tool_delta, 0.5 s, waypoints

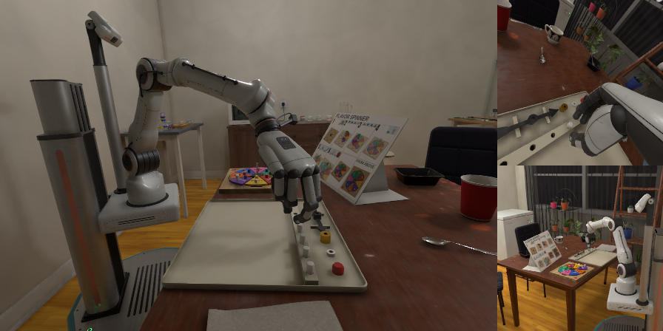R 100 260 524, -1 100 1, 50 2 -86, 28, tips 21 42 176, 34 91 178, 9 91 178, -14 57 94, -30 55 85. Base. Camera 336, -1 26 96, 100 4 0

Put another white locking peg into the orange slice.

R500504504499500500499t500499500m500501500r500500499l500500499
